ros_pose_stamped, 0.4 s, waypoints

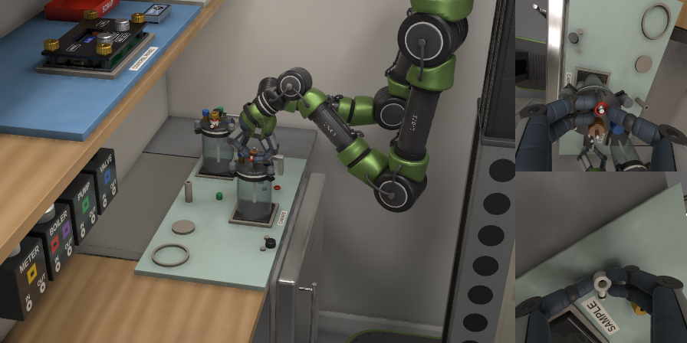R 533 -186 17, -14 6 -99, -90 40 15, 14, tips 0 -17 129, 12 14 131, -12 15 130. L 487 133 200, 15 1 -99, 98 10 15, 12, tips 0 15 128, 12 -14 130, -12 -15 130. Base. Camera 124 1795 1117, 18 -85 -49, -98 -21 0
right_pose: {position: {x: 0.5331, y: -0.1855, z: 0.0172}, orientation: {x: 0.542, y: -0.837, z: -0.062, w: 0.042}}
right_gripper: {position: 0.0139}
right_thumb: {thumb_x: 0.0000, thumb_y: -0.0165, thumb_z: 0.1286}
right_index: {index_x: 0.0115, index_y: 0.0144, index_z: 0.1306}
right_middle: {middle_x: -0.0115, middle_y: 0.0146, middle_z: 0.1300}
left_pose: {position: {x: 0.4873, y: 0.1328, z: 0.2002}, orientation: {x: 0.668, y: 0.741, z: 0.053, w: 0.051}}
left_gripper: {position: 0.0121}
left_thumb: {thumb_x: 0.0000, thumb_y: 0.0149, thumb_z: 0.1284}
left_index: {index_x: 0.0115, index_y: -0.0140, index_z: 0.1305}
left_middle: {middle_x: -0.0115, middle_y: -0.0146, middle_z: 0.1305}
base: {forward: 0.0000, left: 0.0000, turn_left: 0.000}

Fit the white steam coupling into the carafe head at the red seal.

right_pose: {position: {x: 0.5325, y: -0.1854, z: 0.0165}, orientation: {x: 0.542, y: -0.837, z: -0.063, w: 0.042}}
right_gripper: {position: 0.0000}
right_thumb: {thumb_x: 0.0000, thumb_y: -0.0133, thumb_z: 0.1273}
right_index: {index_x: 0.0115, index_y: 0.0113, index_z: 0.1289}
right_middle: {middle_x: -0.0115, middle_y: 0.0127, middle_z: 0.1290}
left_pose: {position: {x: 0.4873, y: 0.1335, z: 0.2036}, orientation: {x: 0.668, y: 0.740, z: 0.056, w: 0.048}}
left_gripper: {position: 0.0136}
left_thumb: {thumb_x: 0.0000, thumb_y: 0.0145, thumb_z: 0.1284}
left_index: {index_x: 0.0115, index_y: -0.0137, index_z: 0.1304}
left_middle: {middle_x: -0.0115, middle_y: -0.0142, middle_z: 0.1304}
base: {forward: -0.0002, left: 0.0001, turn_left: 0.000}
